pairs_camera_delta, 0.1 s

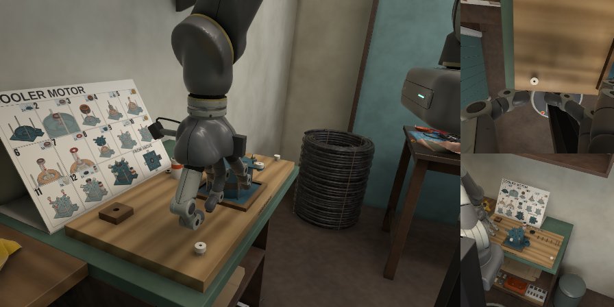R -45 105 516, -6 94 35, 40 -30 87, 23, tips 0 -25 158, 30 118 163, 0 22 160, -30 124 157. Camera 379, 6 -94 -34

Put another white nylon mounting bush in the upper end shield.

position x=-4 y=+23 z=+4 rotation rx=-0.7 ry=-0.8 rz=+0.3 grip=-1 thumb thumb_x=+0 thumb_y=+1 thumb_z=+0 index index_x=+0 index_y=+5 index_z=-4 middle middle_x=+0 middle_y=+1 middle_z=+0 ring ring_x=+0 ring_y=+0 ring_z=+0
